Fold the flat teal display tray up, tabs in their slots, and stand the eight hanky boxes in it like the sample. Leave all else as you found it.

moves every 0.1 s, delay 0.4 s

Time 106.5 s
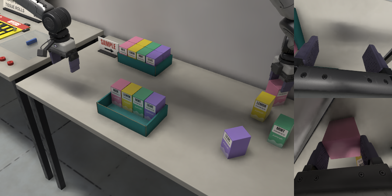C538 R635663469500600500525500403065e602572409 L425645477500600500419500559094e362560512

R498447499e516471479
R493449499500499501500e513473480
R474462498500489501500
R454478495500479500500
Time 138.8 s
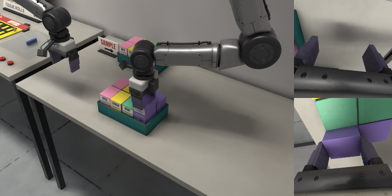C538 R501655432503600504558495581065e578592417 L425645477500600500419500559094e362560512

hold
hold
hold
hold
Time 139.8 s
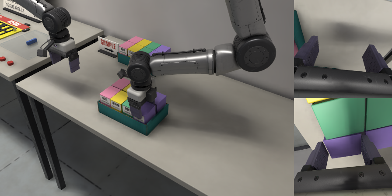C538 R500661431507599509558489581070e575594416 L425645477500600500419500559094e362560512

R504468495
R510462489e515491492
R521470478498500501500e525484486
R530482470497500502500e531475469
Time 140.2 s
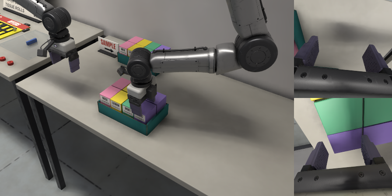C538 R500657431506599509558489581070e576593415 L425645477500600500419500559094e362560512

R535490463497500502500e532467457
R535492462497500502500e530461453
R534492464497500502500e527457456
R534492464498500502500e524453457
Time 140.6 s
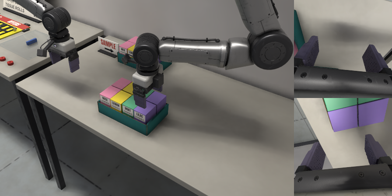C538 R505644426505600508558490581084e583589411 L425645477500600500419500559094e362560512

R534492463498500502500e521451461
R533493465497500501500
R521495479
hold
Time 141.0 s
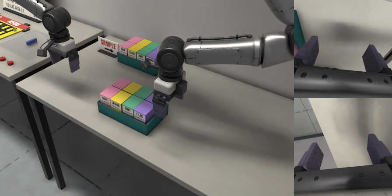C538 R521639408502600503558497581094e595573392 L425645477500600500419500559094e362560512

hold
hold
hold
hold
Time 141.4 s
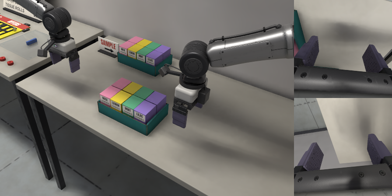C538 R532637396500600500558500582094e603555379 L426645476500600500419500559094e362560512

hold
hold
hold
hold
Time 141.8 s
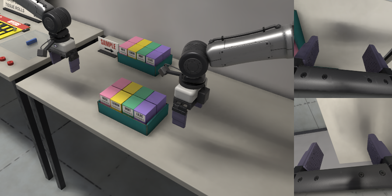C538 R532637397500600500558500582094e603555379 L425645477500600500419500559094e362560512

hold
hold
hold
hold
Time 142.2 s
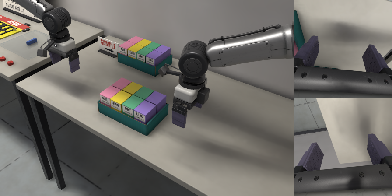C538 R532637397500600500558500582094e603555379 L425645477500600500419500559094e362560512

hold
hold
hold
hold
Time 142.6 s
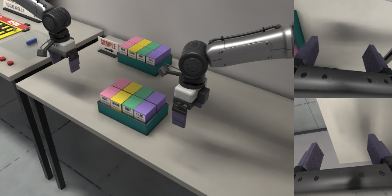C538 R532637397500600500558500582094e603555379 L425645477500600500419500559094e362560512

done
